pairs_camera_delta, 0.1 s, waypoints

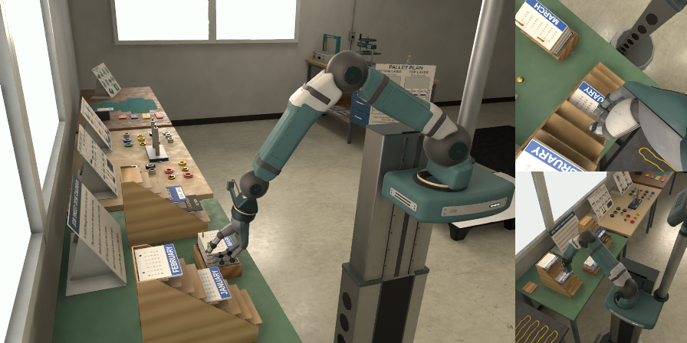R -120 225 1178, -81 58 5, 53 70 48, 14, tips 15 32 124, 21 61 125, 5 62 125. Base. Camera 1750, 2 -92 -38

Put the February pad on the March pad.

position x=-37 y=-8 z=-17 rotation rx=+0.1 ry=-0.3 rz=+0.0 grip=+1 thumb thumb_x=+0 thumb_y=+0 thumb_z=+0 index index_x=+1 index_y=+0 index_z=+0 middle middle_x=+0 middle_y=+0 middle_z=+0
